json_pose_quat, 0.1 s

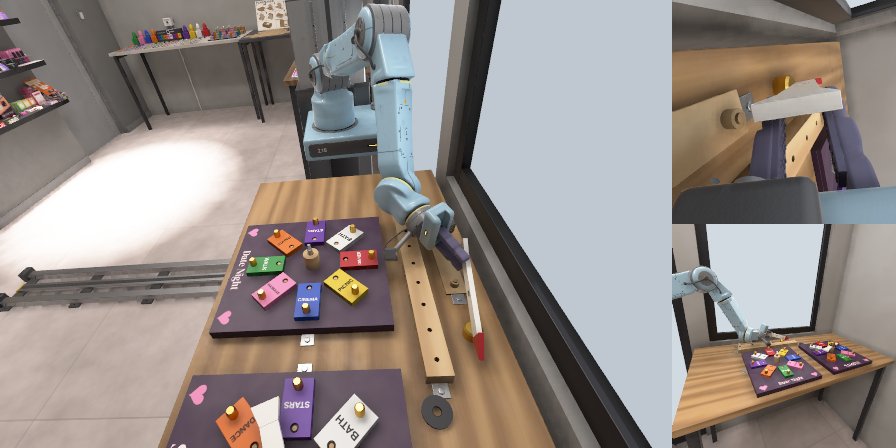R 768 219 39, 85 44 -28, 32 -3 95, 23. Base. Camera 1169 35 471, -78 -6 -62, 1 99 -10
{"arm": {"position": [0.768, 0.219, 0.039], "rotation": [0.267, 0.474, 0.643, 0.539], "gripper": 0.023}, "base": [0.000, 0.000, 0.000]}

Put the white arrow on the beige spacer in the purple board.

{"arm": {"position": [0.755, 0.220, 0.039], "rotation": [0.265, 0.475, 0.644, 0.538], "gripper": 0.012}}
